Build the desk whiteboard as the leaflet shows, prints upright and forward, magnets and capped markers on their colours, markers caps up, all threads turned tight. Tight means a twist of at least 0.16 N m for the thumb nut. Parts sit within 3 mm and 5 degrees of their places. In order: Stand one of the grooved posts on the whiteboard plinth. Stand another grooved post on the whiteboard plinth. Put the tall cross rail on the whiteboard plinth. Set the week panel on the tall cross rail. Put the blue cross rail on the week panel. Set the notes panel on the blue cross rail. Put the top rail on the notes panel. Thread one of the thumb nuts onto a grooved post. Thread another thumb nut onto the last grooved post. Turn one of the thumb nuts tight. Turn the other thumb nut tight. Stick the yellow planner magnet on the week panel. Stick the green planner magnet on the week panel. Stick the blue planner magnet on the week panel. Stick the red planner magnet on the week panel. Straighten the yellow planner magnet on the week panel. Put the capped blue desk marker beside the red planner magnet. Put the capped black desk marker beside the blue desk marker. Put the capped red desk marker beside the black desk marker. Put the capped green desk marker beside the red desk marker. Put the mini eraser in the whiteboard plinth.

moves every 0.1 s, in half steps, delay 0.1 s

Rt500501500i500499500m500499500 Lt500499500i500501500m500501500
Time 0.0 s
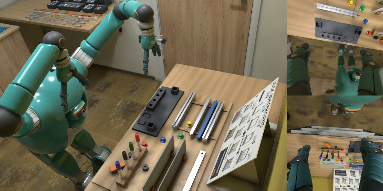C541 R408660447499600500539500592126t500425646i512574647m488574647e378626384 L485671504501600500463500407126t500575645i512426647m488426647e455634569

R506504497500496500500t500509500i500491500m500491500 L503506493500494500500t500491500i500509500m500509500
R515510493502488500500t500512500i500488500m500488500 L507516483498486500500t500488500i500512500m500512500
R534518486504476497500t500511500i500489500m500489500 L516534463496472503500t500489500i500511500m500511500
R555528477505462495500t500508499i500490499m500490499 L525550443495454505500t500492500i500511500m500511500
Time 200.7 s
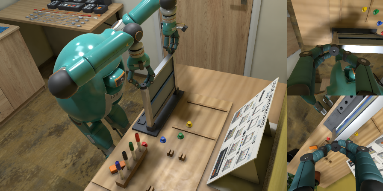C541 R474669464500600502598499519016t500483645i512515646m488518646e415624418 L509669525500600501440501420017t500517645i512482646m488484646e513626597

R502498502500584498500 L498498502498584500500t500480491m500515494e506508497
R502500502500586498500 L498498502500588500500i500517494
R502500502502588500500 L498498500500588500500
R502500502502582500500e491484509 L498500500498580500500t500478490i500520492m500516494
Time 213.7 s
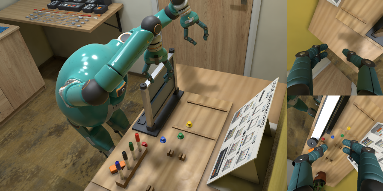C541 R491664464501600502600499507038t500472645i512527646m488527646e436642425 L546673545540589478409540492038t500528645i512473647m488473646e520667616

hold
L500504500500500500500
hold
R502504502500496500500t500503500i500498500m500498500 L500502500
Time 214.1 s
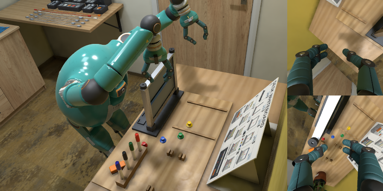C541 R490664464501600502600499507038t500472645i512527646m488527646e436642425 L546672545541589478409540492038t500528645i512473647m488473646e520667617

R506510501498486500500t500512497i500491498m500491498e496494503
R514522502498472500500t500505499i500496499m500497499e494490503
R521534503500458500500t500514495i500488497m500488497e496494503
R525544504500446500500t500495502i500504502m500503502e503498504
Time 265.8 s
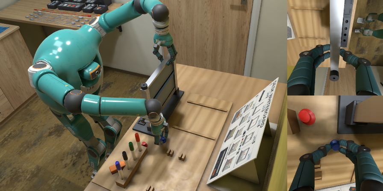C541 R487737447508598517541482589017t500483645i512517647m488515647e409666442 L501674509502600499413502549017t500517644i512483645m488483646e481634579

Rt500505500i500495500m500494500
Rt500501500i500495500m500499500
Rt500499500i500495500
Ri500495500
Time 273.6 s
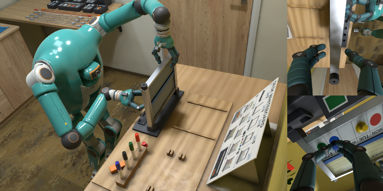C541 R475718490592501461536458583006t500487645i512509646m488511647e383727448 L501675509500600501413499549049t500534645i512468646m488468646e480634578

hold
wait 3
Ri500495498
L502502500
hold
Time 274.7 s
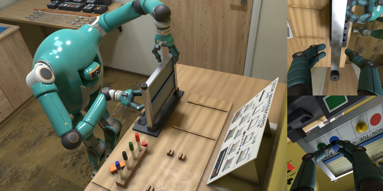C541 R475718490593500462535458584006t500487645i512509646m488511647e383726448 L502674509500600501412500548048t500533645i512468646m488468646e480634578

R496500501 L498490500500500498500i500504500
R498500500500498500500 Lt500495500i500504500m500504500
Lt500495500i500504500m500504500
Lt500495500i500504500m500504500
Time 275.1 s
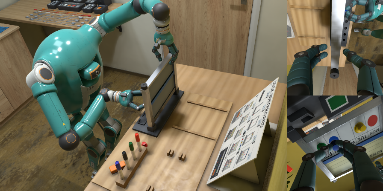C541 R474718490594501465532459585006t500487645i512509646m488511647e381725446 L501673509501600501412500548036t500527645i512473646m488474646e480633578

Lt500495500i500504500m500504500
Lt500496500i500504500m500504500
Lt500496500i500504500m500504500
Lt500496500i500504500m500504500
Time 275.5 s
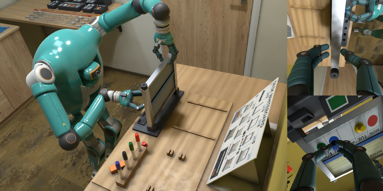C541 R474718490594501465532459585006t500487645i512509646m488511647e381725446 L501673509501600501412500548026t500522645i512478646m488479646e480633578

Lt500496500i500504500m500504500
Lt500495500i500504500m500504500
Lt500501500i500504500m500499500
Lt500498499i500501500m500501500
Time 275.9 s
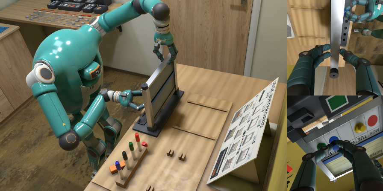C541 R474718490594501465532459585006t500487645i512509646m488511647e381725446 L501673509501600501412500548022t500520646i512481647m488481647e480633578

Lt500494498i500503499m500504499
Lt500489496i500505498m500508498
Lt500489496i500507498
Lt500489496m500508497
hold
Li500508498
Lt500489496i500508497m500509497
L500504500t500480491i500515494m500515494
L500508500t500471484i500523490m500523490
L500512500t500470484m500523490
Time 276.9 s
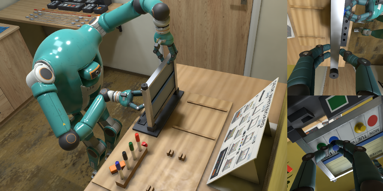C541 R474718490594501465532459585006t500487645i512509646m488511647e381725446 L501673509501600501412500548018t500518645i512482646m488482646e480633578

L502514500
R502500500 Lt500472485
L502514500
hold
hold
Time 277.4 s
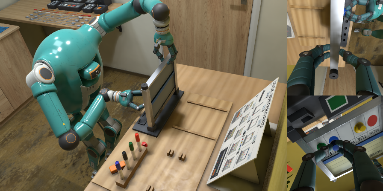C541 R474718490594501465532459585006t500487645i512509646m488511647e381725446 L501673509501600500412501548017t500517644i512482646m488482646e480634578

R504500499497500494500
R506500499494502491500
R504502499495502493500
R507500495
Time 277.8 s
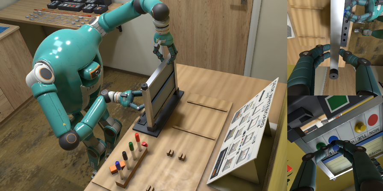C541 R475718490593496464531460586006t500487645i512509646m488511647e381726447 L501673509501600500412501548017t500517644i512482646m488482646e480634578

R539500479
R567500465e525474490
hold
R505498495i500493497
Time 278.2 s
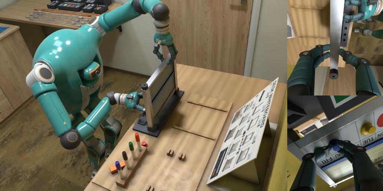C541 R482718486593495464531460586006t500488644i512510646m488512647e384723446 L501673509502600500412501548017t500517644i512482646m488482646e480634578

R500500500
R500502500
hold
hold
hold
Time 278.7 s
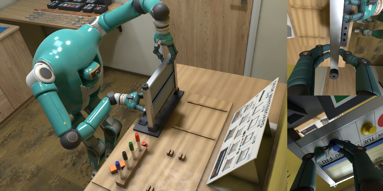C541 R482718485593495464531460586006t500488644i512509646m488512647e384723446 L501673509502600500412501548017t500517644i512482646m488482646e480634578

R502500500
hold
R504500497
hold
hold
R500500500
Lt500473486i500524490
R500500500
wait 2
R500500500
R498500500
hold
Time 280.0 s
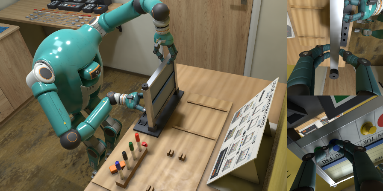C541 R482718486593495464531460586006t500488645i512509646m488512647e384723446 L501673509501600500412501548017t500517644i512482646m488482646e480634578

R500500500
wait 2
Rt500505498i500497499m500495498
Rt500501500i500499500m500499500
R502500500t500498500i500502500m500502500
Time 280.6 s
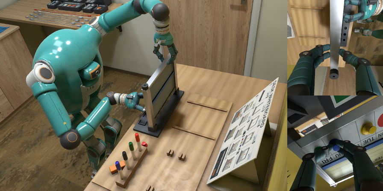C541 R482718486593495464531460586007t500488645i512510646m488513647e384723446 L501673509501600500412501548017t500517644i512482646m488482646e480634578

Rt500497500i500503500m500503500
Rt500496500i500504500m500504500
Rt500492500i500509500m500508499
Rt500492500i500509500
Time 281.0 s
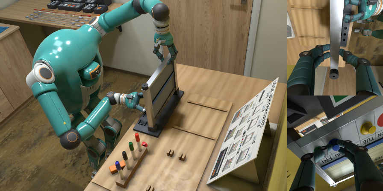C541 R482718486593495464531460586016t500483645i512514646m488517647e384723446 L501673509501600500412501548017t500517644i512482646m488482646e480634578

Rt500495500m500504499
Ri500503500
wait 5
Rt500497500i500503500m500503500
hold
hold
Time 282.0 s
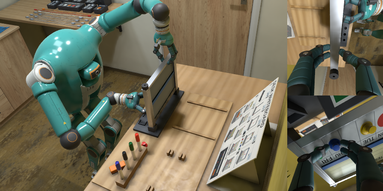C541 R482718486593495464531460586028t500477645i512522646m488522646e384723446 L501673509501600500412501548017t500517644i512482646m488482646e480634578

R500500500
hold
hold
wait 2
R494502503
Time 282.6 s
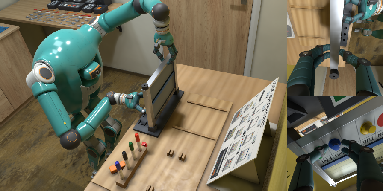C541 R482718486593495464531460586032t500475645i512524646m488524646e384723446 L501673509501600500412501548017t500517644i512482646m488482646e480634578

R483502509
R467498509509502507500
R452494504525506516500 Lt500473487i500524489
R450490492538510522500e492506501
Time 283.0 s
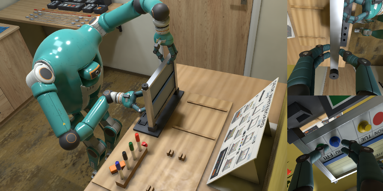C541 R475718487593504463535454582032t500475645i512524646m488524646e381726446 L501673509501600500412501548017t500517644i512482646m488482646e480634578

R458488480545514527500e502500500
R463488472550514530500e506500501
R465490471550514532500e507500503
R467492469550514532500e509500507 L502516500
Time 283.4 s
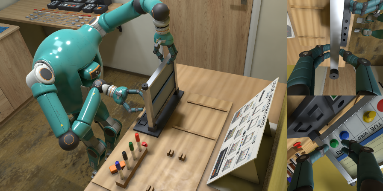C541 R465716482584538461554439557032t500475645i512524646m488524646e382726446 L501673509501600500412501548017t500517644i512482645m488483645e480634578

R470492464550516532500 L502514500
R474498452548518535500
R482498440546520533500e508482489
R490498425544524533500e505458467
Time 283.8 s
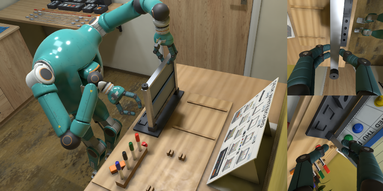C541 R458715472566570472575439526032t500475645i512524646m488524646e383724446 L501673509501600500412501548017t500517644i512482645m488483645e480634578

R497498409540526536500e500440451
R503490404536528537500e501416441
R504476412535532539500e506392438
R509488430528530536500e507402454 L502516500
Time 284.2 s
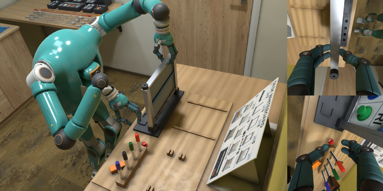C541 R457713453538591484592461492032t500475645i512524646m488524646e384706434 L501673509501600500412501548017t500517644i512482645m488483645e480634578

R520526450521524527500e504438475
R525558470513516518500e498470486 L502514500
R521570482e488484490
R515558490500502502500e485494492
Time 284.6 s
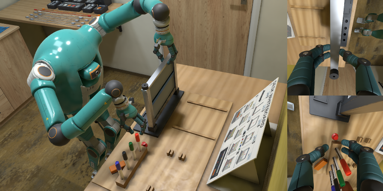C541 R461722445522597490594476476032t500475645i512524646m488524646e383697430 L501673509501600500412501548017t500517644i512483645m488483645e480634578

R509540494e489504498
R506524499
hold
hold
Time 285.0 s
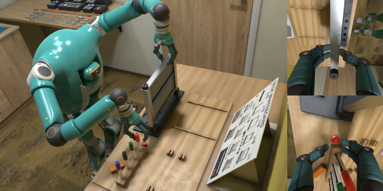C541 R462728444522597490594477476032t500475645i512524646m488524646e382697430 L501673509501600500412501548017t500517644i512483645m488483645e480634578

L500516500
hold
hold
hold
R504508499i500499500
